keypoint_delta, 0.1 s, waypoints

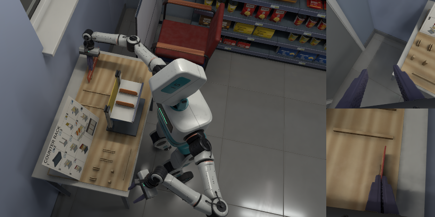R -388 1713 1116, -4 93 -36, -98 3 19, 2. L -47 1503 231, -46 86 -21, -42 0 91, 60. Base. Camera 1792, 6 90 43, 100 -7 0

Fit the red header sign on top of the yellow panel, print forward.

R504443477495499499503499497 L502500500498499498499499498 B500500500
